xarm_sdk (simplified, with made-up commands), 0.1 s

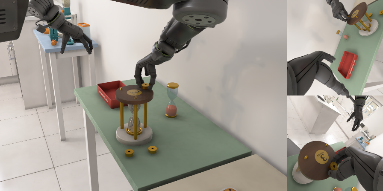R 481 -100 173, 0 -2 -100, -7 100 -2, 20, tips 12 24 104, 20 56 105, 4 56 105, -9 35 47, -18 35 43. L 432 210 229, 20 24 -95, -77 64 0, 81, tips 13 11 103, 20 -89 104, 5 -89 105, -8 -34 56, -18 -32 50. Base. Camera -128 -685 533, 65 63 -42, 70 -71 1
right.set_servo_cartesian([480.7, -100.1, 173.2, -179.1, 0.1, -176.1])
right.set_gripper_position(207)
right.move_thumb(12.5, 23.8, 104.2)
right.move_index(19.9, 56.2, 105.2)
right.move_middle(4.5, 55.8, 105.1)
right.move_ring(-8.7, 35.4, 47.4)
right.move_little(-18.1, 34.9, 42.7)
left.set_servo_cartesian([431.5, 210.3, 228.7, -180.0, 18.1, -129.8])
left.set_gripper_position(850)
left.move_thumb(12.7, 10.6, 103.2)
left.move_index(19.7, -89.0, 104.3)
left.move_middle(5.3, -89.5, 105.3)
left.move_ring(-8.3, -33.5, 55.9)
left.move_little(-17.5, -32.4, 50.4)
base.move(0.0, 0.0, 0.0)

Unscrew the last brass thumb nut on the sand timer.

right.set_servo_cartesian([480.0, -99.4, 173.7, -180.2, -0.2, -145.1])
right.set_gripper_position(52)
right.move_thumb(12.4, 38.5, 100.3)
right.move_index(19.0, 49.2, 103.2)
right.move_middle(4.5, 46.6, 102.3)
right.move_ring(-9.0, 35.6, 47.3)
right.move_little(-17.5, 34.2, 43.1)
left.set_servo_cartesian([431.5, 210.4, 228.7, -180.0, 18.1, -129.8])
left.move_thumb(12.6, 10.3, 103.3)
left.move_index(19.2, -89.0, 104.3)
left.move_middle(4.9, -89.5, 105.3)
left.move_ring(-8.3, -34.2, 55.3)
left.move_little(-17.3, -32.5, 50.3)
base.move(0.1, -0.1, 0.0)
